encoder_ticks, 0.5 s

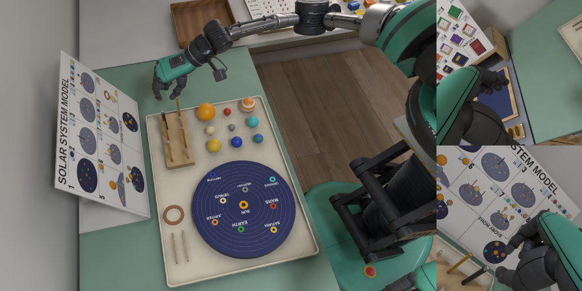R joints 54 61 -32 93 47 -58 24, 650 -394 180, 26 -8 -96, 96 -3 26, 9, tips 15 29 124, 15 64 125, 6 43 75, -10 40 66, -22 39 59. L joints 71 75 -25 136 81 -100 52, 404 252 320, 0 0 -100, -100 -1 0, 96, tips 15 12 123, 21 -106 124, 4 -106 125, -12 -107 122, -28 -104 102. Torso joints 202. Base. Camera 717 257 911, -17 -52 -84, -94 34 -2
2663,2738,1682,3111,2577,1385,2316,9,15,29,124,15,64,125,6,43,75,-10,40,66,-22,39,59,2860,2907,1765,3594,2965,914,2637,96,15,12,123,21,-106,124,4,-106,125,-12,-107,122,-28,-104,102,202,0,0,2048

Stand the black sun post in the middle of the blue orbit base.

2801,2612,1637,2867,2661,1256,2157,9,15,30,124,15,65,125,6,43,75,-10,40,66,-21,39,60,2860,2907,1766,3594,2966,915,2637,96,15,12,123,21,-106,124,4,-106,125,-12,-107,122,-28,-104,102,202,0,0,2048
